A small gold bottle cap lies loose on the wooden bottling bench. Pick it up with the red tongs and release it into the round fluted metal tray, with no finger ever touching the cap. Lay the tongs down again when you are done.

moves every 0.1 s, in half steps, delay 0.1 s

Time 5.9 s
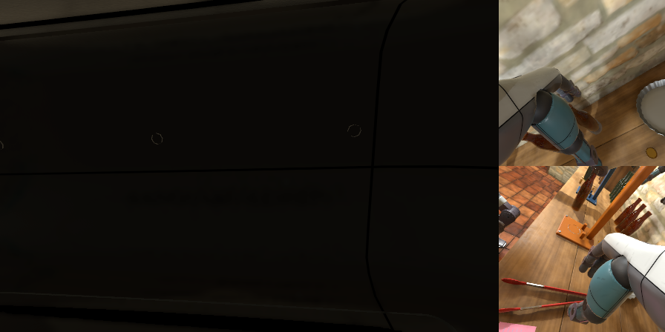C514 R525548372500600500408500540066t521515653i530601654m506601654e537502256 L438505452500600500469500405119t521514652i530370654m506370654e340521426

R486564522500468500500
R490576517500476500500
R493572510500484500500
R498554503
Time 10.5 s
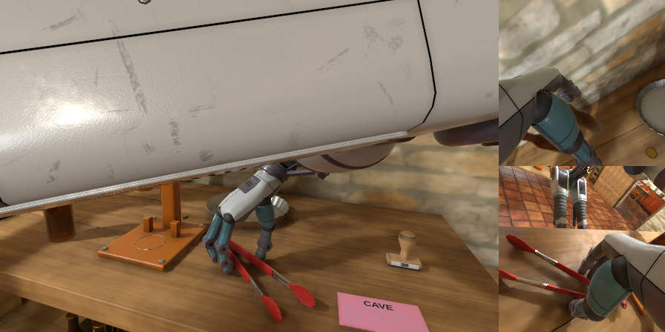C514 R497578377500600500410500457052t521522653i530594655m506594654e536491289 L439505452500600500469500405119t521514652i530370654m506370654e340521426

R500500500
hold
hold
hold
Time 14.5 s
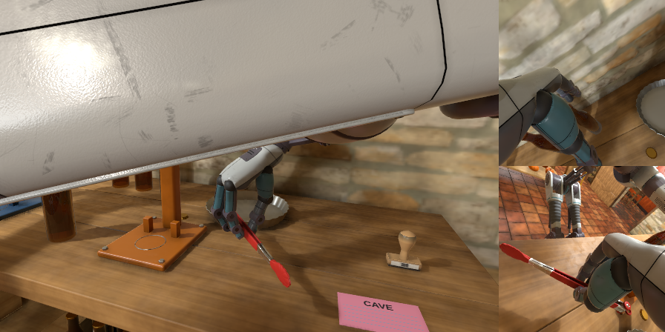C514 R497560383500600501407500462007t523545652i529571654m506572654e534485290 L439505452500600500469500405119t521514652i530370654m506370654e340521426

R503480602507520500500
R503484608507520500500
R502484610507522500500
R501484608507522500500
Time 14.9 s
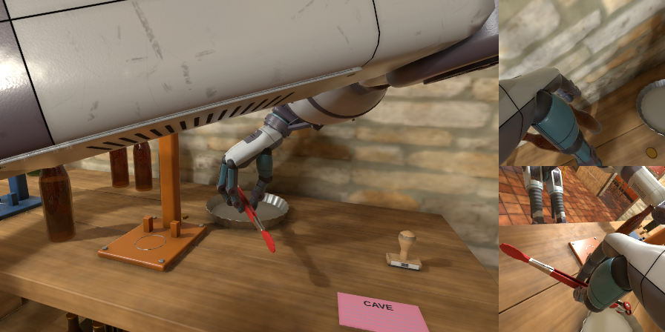C514 R497556403499600504403500474006t523545652i529571654m506572654e530480306 L439505452500600500469500405119t521514652i530370654m506370654e340521426

R499486607508522499500t499527488m501490495
R496486608508524499500
R492488610508524499500e479516564
R488488609510526500500e484530558
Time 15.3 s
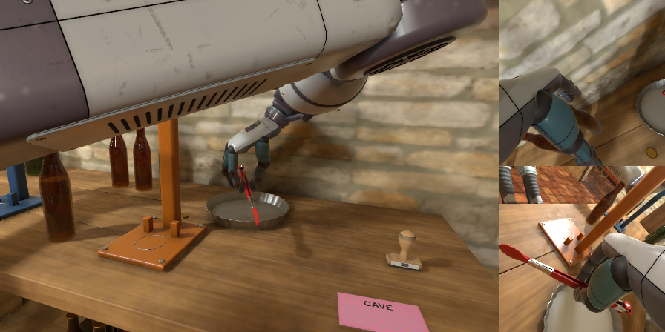C514 R496553426500600509400501491006t523545652i529571654m506572653e524481321 L439505452500600500469500405119t521514652i530370654m506370654e340521426

R480494605511528498500e484532554
R473494605511532498500e485536549
R461496601511534498500e481520545
R452500597512536497500e478504539
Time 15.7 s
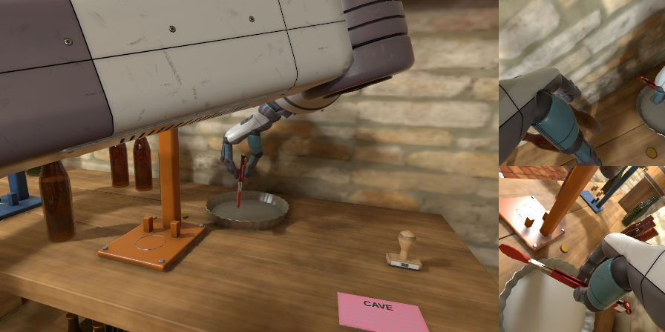C514 R491552449503599514401501512006t523545652i529571654m506572653e520487334 L439505452500600500469500405119t521514652i530370654m506370654e340521426

R442504586514536495500e483508532
R438510578515536496500e484506531
R441526571514534498500
R448540561511528498500
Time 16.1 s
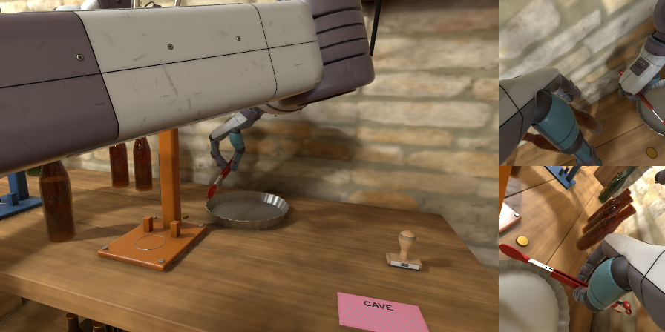C514 R478554469510597520409501541006t523545651i529571654m506572653e515487341 L439505452500600500469500405119t521514652i530370654m506370654e340521426

R468550536507518498500t498527489
R489552512
R501546498
R504534498
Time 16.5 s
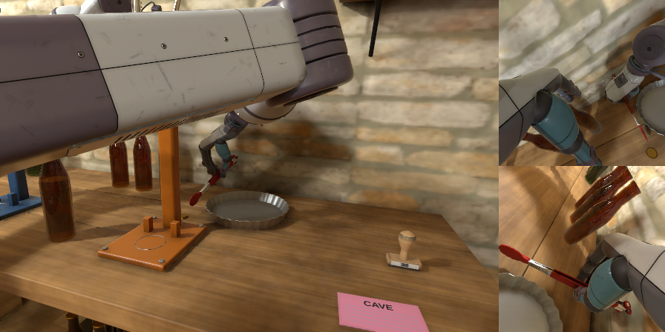C514 R474564474513597522412501548007t522545652i529571654m506572653e513490345 L438505452500600500469500405119t521514652i530370654m506370654e340521426

R500516500
hold
hold
hold
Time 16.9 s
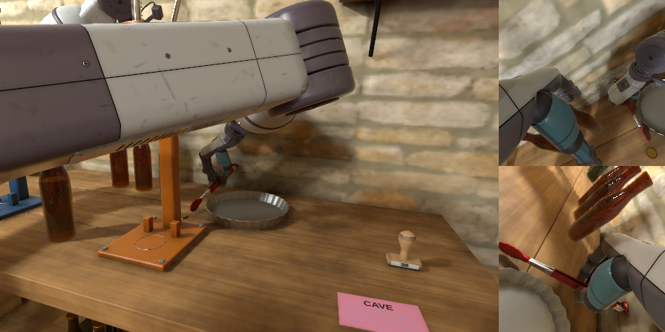C514 R474567474513597522412501548007t522544652i529570653m506572654e514491345 L438505452500600500469500405119t521514652i530370654m506370654e340521426

R500502500t498521492i500485494m500492496
R500502500t499507498i500495498m500497499
Rt500499500i500501500m500501500
hold
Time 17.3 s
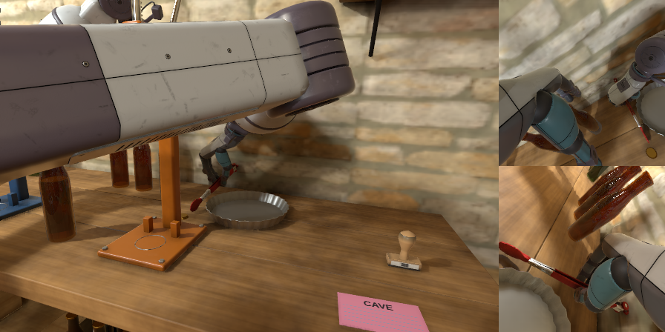C514 R474567474513597522412501548009t522543652i529572654m506573654e514491345 L439505452500600500469500405119t521514652i530370654m506370654e340521426

Rm500501500
Rt500502499i500499499
Rt501502499i500501499m500501499
R500500500502500501500t501499499i500504500m500504499
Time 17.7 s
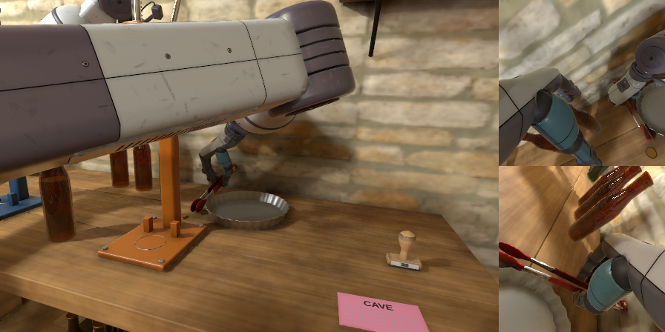C514 R474567474513597522412501548019t521537653i529575654m506577655e514491345 L439505452500600500469500405119t521514652i530370654m506370654e340521426

Rt500499500i501505500m500504499
Ri501504500m500503499
Rt500501500i502502500m500502500
Ri501500500
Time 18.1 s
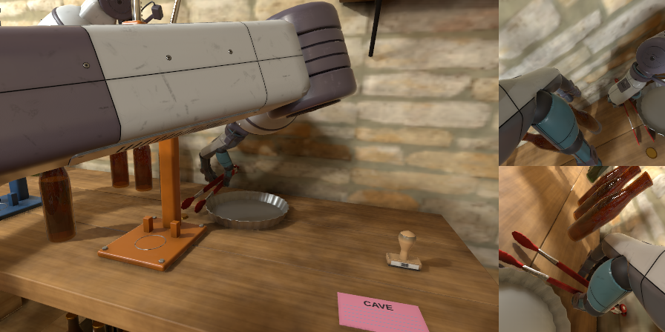C514 R474567474512597523412500548030t522533653i530584655m506583654e514491345 L439505452500600500469500405119t521514652i530370654m506370654e340521426

Rt500505499i500496499m500499500
Rm500498500
R500498500
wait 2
R498500489
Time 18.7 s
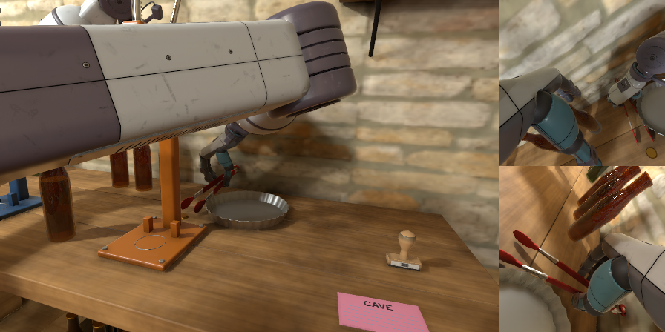C514 R474567474512597523412500548029t522534653i530584655m506582654e514491345 L439505452500600500469500405119t521514652i530370654m506370654e340521426

R497500478
R495498471
R492498471
R488500473
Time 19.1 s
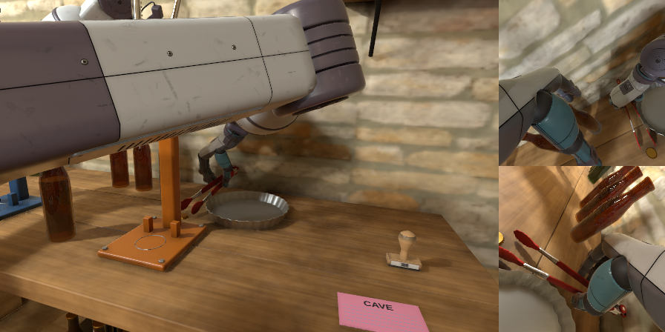C514 R473567469512596523412500548028t522534653i530584655m506582654e517490340 L439505452500600500469500405119t521514652i530370654m506370654e340521426

R488500476
R492500487
R496500495
R498500499
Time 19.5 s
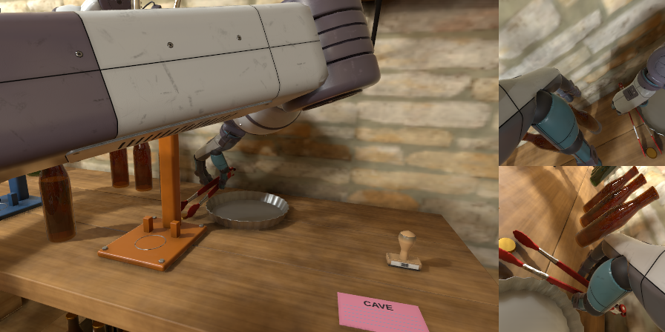C514 R471567465512596523412500548028t522534653i530584654m506582654e518488338 L439505452500600500469500405119t521514652i530370654m506370654e340521426

hold
hold
R499506502
R496512502
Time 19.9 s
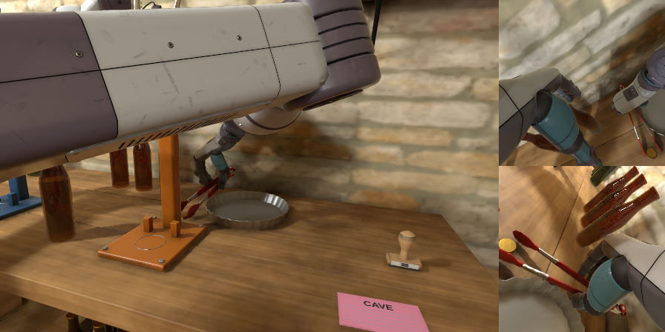C514 R471568465512597523412500548028t522534653i530583654m506582654e518489338 L439505452500600500469500405119t521514652i530370654m506370654e340521426

R496510502
hold
hold
hold
R501500498
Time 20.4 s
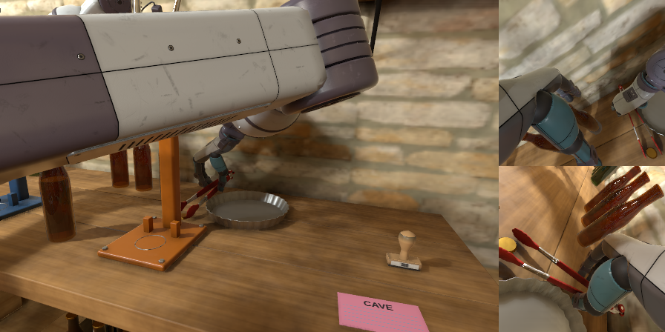C514 R471569466512597523412500548028t522534653i530583654m506582654e518489339 L439505452500600500469500405119t521514652i530370654m506370654e340521426

hold
hold
hold
Rt501506499i500495499m500498499
Rt501514497i500490498m500495498
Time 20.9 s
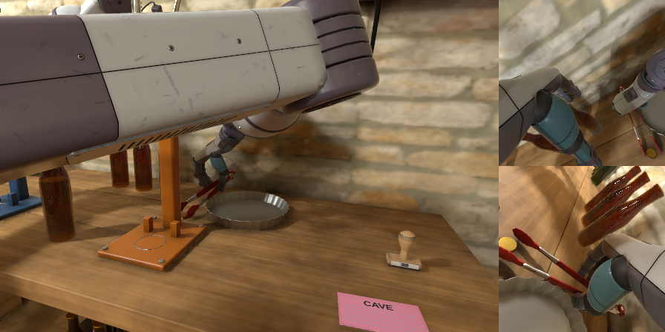C514 R471569466512597523412500548028t522534653i530583654m506582654e518489338 L439505452500600500469500405119t521514652i530370654m506370654e340521426

Rt502524493i499484496m500492497
Rt502526492i499482495m501491497
hold
Ri500482494m501492497
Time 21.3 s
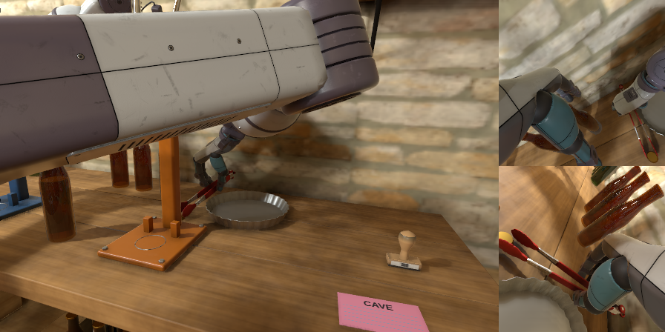C514 R471569465512597523412500548019t522540652i529580654m506579653e518489338 L439505452500600500469500405119t521514652i530370654m506370654e340521426

Rm500492497
Rt502524492
hold
hold
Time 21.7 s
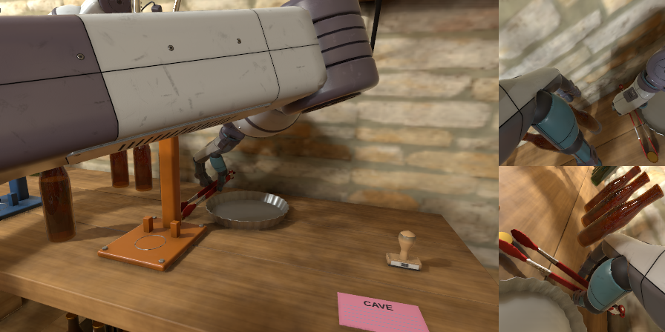C514 R471569466512597523412500548019t522539653i529579654m506579653e518489338 L439505452500600500469500405119t521514652i530370654m506370654e340521426

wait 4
R500484500
R500468500
R500458500
R498456499
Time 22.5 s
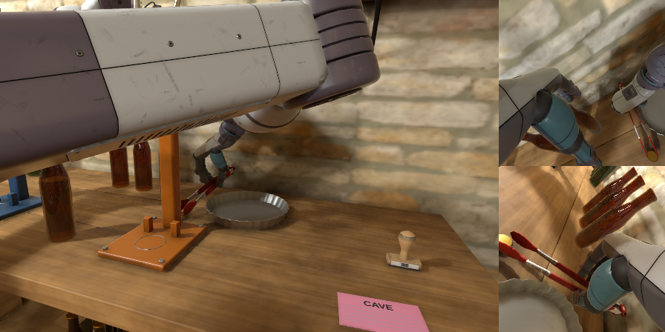C514 R471564465512597523412500548019t522539653i529579654m506579653e518487338 L439505452500600500469500405119t521514652i530370654m506370654e340521426

R499460502
R500472500
R500486500
R500494500
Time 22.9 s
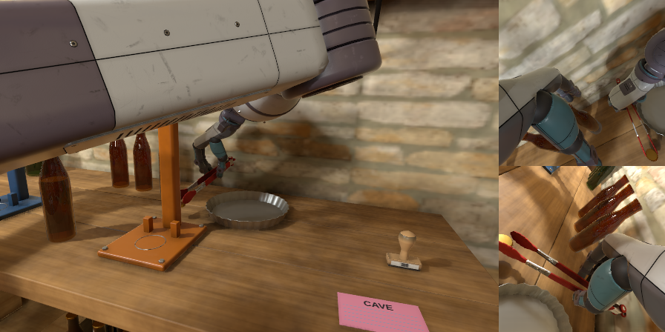C514 R471558465512596523412500548019t522539653i529579654m506579653e517485337 L439505452500600500469500405119t521514652i530370654m506370654e340521426

hold
hold
R510482497501504498500
R525468494505510496500
R550466487506518495500
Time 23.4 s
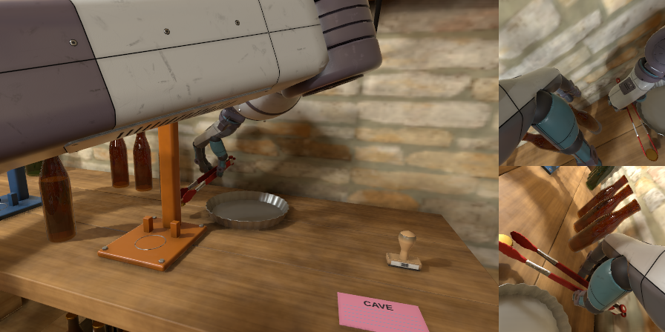C514 R473555465514596524413500550019t522539653i529579654m506579653e518482335 L439505452500600500469500405119t521514652i530370654m506370654e340521426

R572476482505528496500
R589484479502532497500
R593488480501534498500
R595490481502536497500e508466456
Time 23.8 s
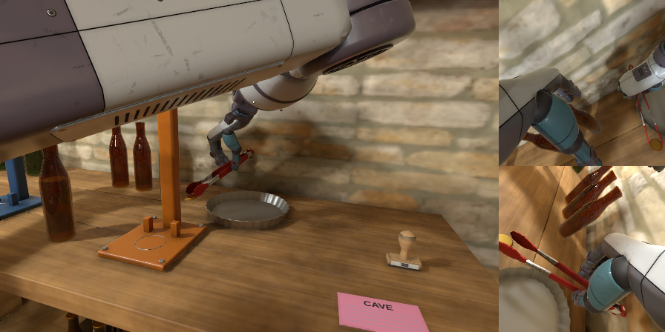C514 R489551462521595523425501566019t522539653i529579654m506579653e521477325 L438505452500600500469500405119t521514652i530370654m506370654e340521426

R593490480502536497500e502462464
R591488479502536497500e502466464
R593490480502536497500e500470470
R595500481502536497500
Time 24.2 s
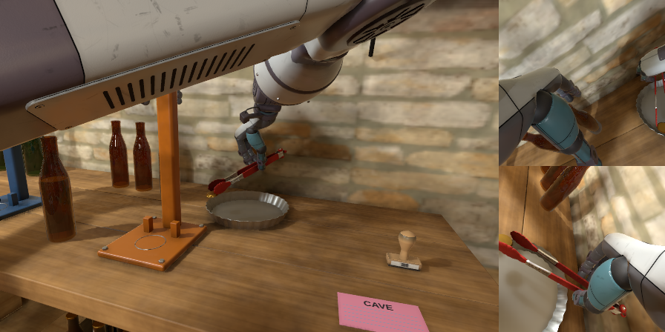C514 R509549458528594518445500584019t522539653i529579654m506579653e522470317 L438505452500600500469500405119t521514652i530370654m506370654e340521426

R587516481501532496500
R557538488501522496500
R526554495
R507554500
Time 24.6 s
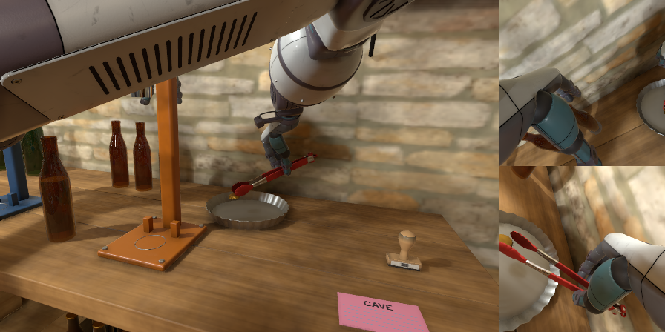C514 R524554454533594514462500593019t522539653i529579654m506578653e522469316 L439505452500600500469500405119t521514652i530370654m506370654e340521426

R502540501
R498526499500502500500
R497520498
R498512499
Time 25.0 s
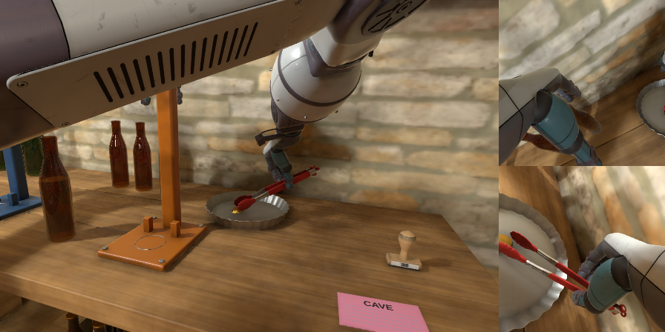C514 R525562454533593513463500593019t522539653i529579654m506578653e522470318 L439505452500600500469500405119t521514652i530370654m506370654e340521426

R500506500
hold
hold
Rt502518494i500487496m500495498
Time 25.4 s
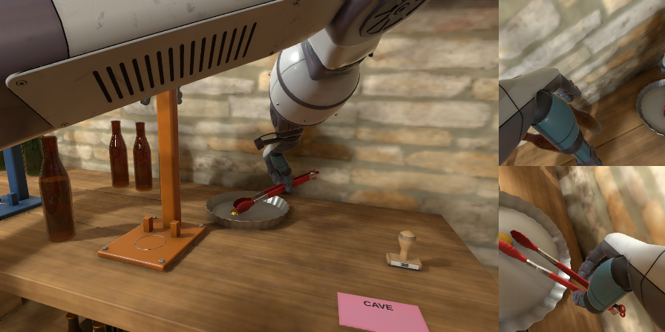C514 R525564454533593513463500593019t522539653i529579654m506579653e522471318 L439505452500600500469500405119t521514652i530370654m506370654e340521426

Rt501506498i500496499m500498499
R500500500t500499500i500501500m500501500
hold
R502500501i500501500m500501500
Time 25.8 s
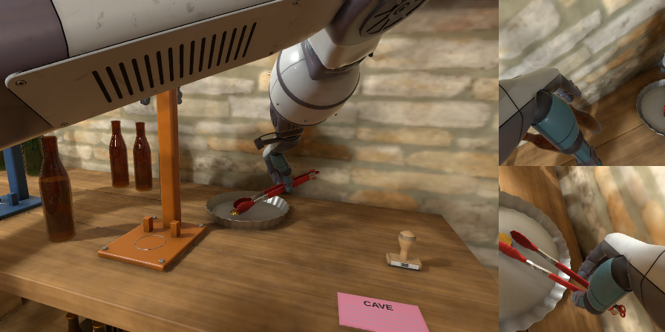C514 R525564454533593513463500593025t522536653i530582654m506580654e522471318 L439505452500600500469500405119t521514652i530370654m506370654e340521426

R509500504t500502500
R518500506
R524500508t500504499i500497499
R526498509
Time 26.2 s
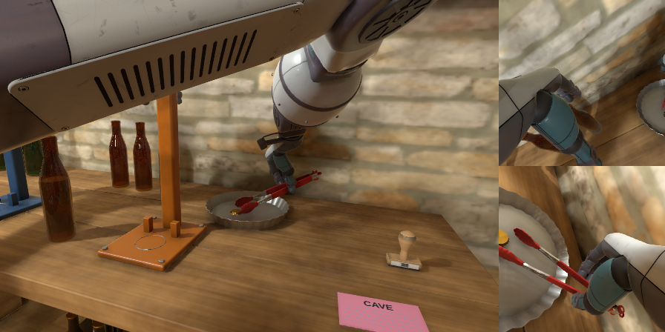C514 R529564456533593513463500593028t522534654i530583654m506582654e523473319 L439505452500600500469500405119t521514652i530370654m506370654e340521426

R523500510t500506498
R520498507i500496499m500498499
Rt500506498
Rt499502500i500499500m500500501
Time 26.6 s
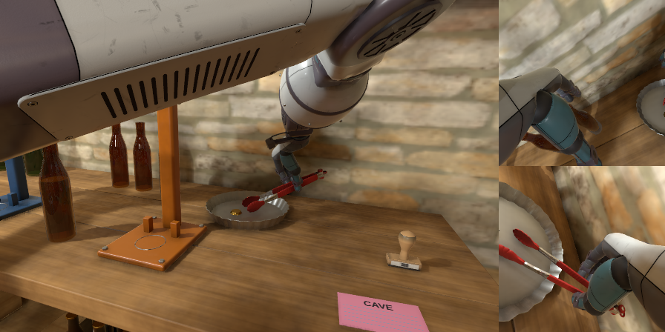C514 R532564457533594513463500593026t522536653i530583654m506581653e523475320 L439505452500600500469500405119t521514652i530370654m506370654e340521426

Rt499502500i500499500
hold
Rt501507498i500496499m500498499
Rt502518495i500489497m500495498
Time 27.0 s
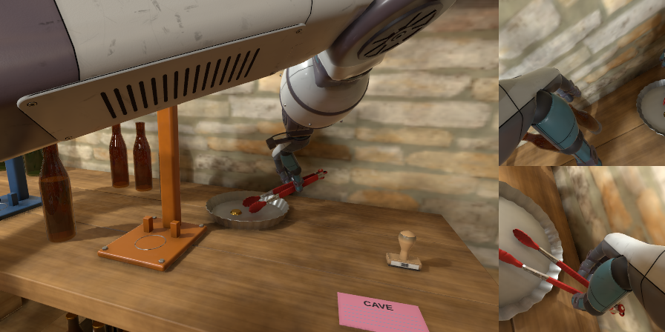C514 R532564457533593513463500593029t522534653i530584655m506582655e523475320 L439505452500600500469500405119t521514652i530370654m506370654e340521426

Rt503530490i500481494m501491496
Rt503532488i500478493m501489496
Rt502522492m500492497
Rt502520492i499482494m500491497
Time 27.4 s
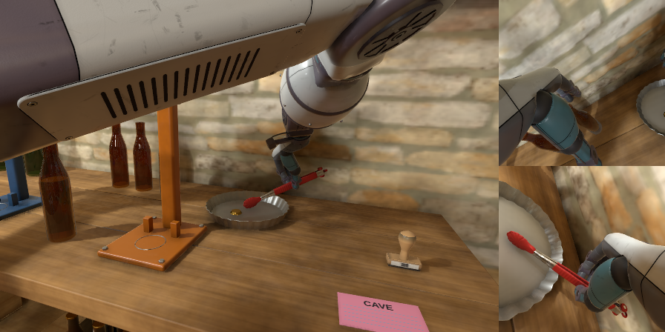C514 R532564457533593513463500593007t523549650i530576653m506576652e523475320 L439505452500600500469500405119t521514652i530370654m506370654e340521426

Rt502521492i499481494m500490497
Rt502523491i499481493
Rt503525490i500481493m500490497
hold
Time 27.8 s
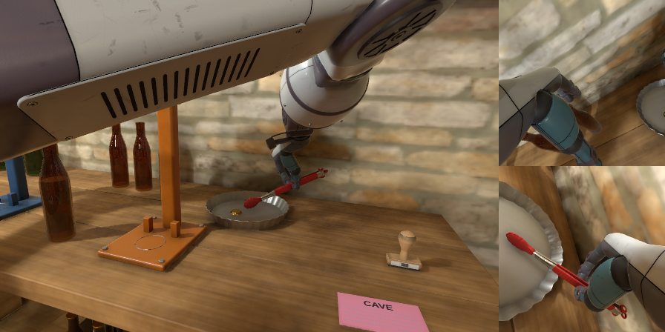C514 R532564457533593513463500593006t523548651i530574653m505574653e523475320 L439505452500600500469500405119t521514652i530370654m506370654e340521426

Rt503526489i499480492m501489496
R500496500
R500476500
R500450500500498500500
R495424494500494500500
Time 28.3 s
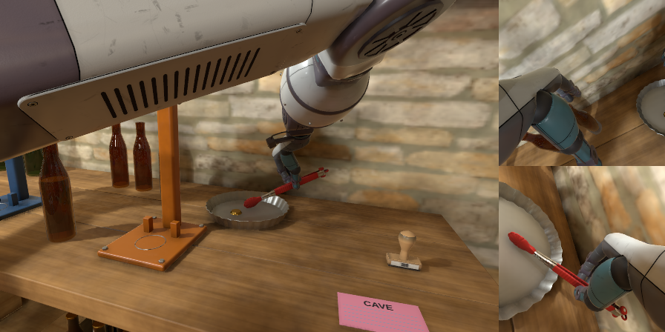C514 R532561457533593513463500593006t523547651i529574653m506573653e523474318 L439505452500600500469500405119t521514652i530370654m506370654e340521426

R490412483497490500500
R483432462496480502500
R477468445493468502500
R475498433492462504500
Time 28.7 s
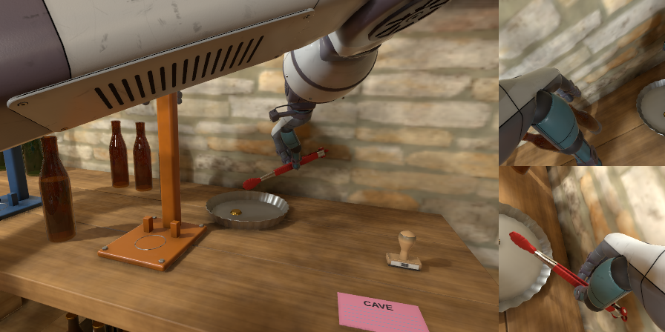C514 R529545451532594515453502588006t523547651i529574653m506573653e527474309 L438505452500600500469500405119t521514652i530370654m506370654e340521426

R472510434491462506500
R472514434489462504500
R472512434489462504500
R472514434490462507500
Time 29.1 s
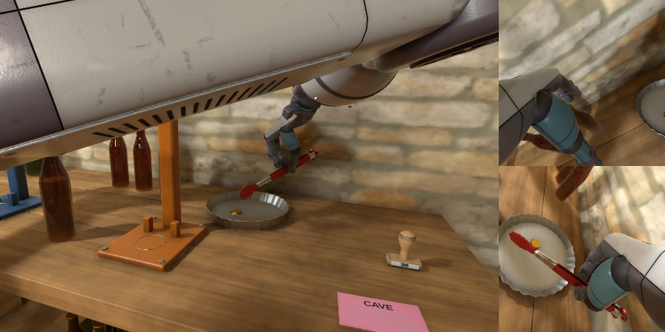C514 R523547437526595518430505571006t523547651i529574653m506573653e532481299 L439505452500600500469500405119t521514652i530370654m506370654e340521426

R472514434490462507500
R471516435489462504500t501526489
R471514435489462504500
R471514435489464504500
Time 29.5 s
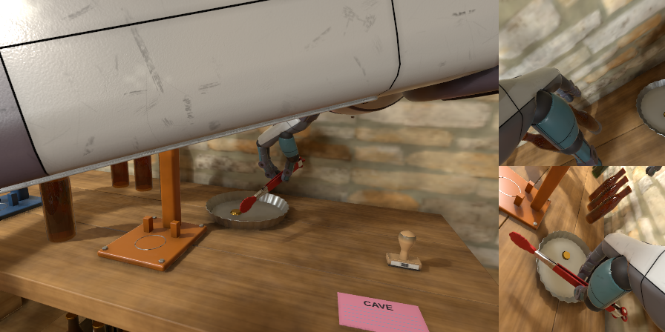C514 R516550422517597518411507546006t523547651i529574653m506573653e534486292 L439505452500600500469500405119t521514652i530370654m506370654e340521426

R471512435489462504500
R472514434489462504500
R472514434489462504500
R471514435488462506500
